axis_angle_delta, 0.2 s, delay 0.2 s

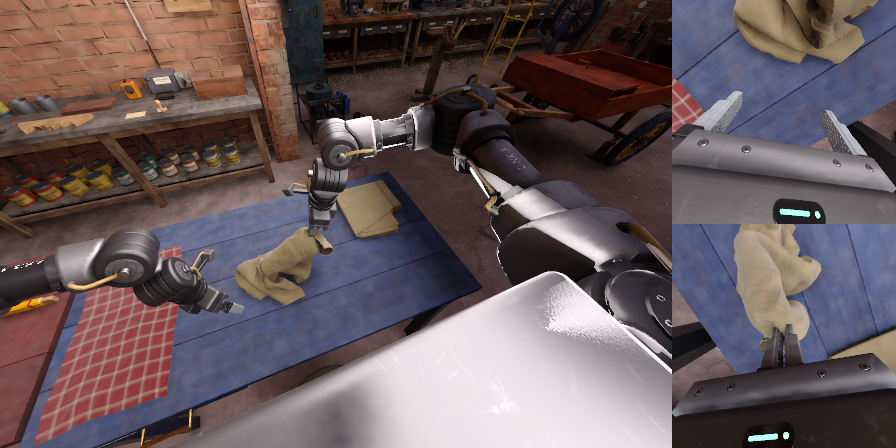R 523 -110 1016, 9 24 -97, 96 -26 2, 5. L 444 183 932, 14 -15 -98, -73 -68 0, 110. Base. Camera 121 -28 1546, 58 -23 -78, -37 -93 0

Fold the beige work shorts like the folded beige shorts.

right position: 1.3 -1.9 4.1; rotation: 0.62 -0.06 -0.79 7.4; gripper: 0.2
left position: 0.0 0.0 0.0
base: 0.0 0.0 0.0
